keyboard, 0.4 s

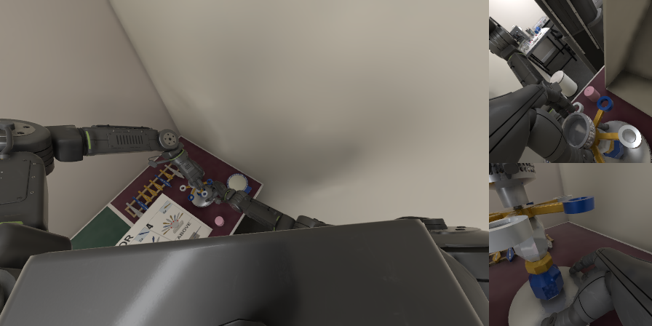R -176 755 257, -76 64 -12, -16 0 99, 49, tips 18 -2 105, 16 81 106, 6 38 53, -8 36 47, -18 35 43. L -199 610 252, 0 100 1, -75 0 67, 55, tips 13 -6 105, 20 -73 106, 6 -73 105, -8 -34 55, -18 -32 50. Base. Head -5 61. Camera 781, 0 87 48, 100 0 0

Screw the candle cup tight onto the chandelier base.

R> x15 L> w1 k1 q36
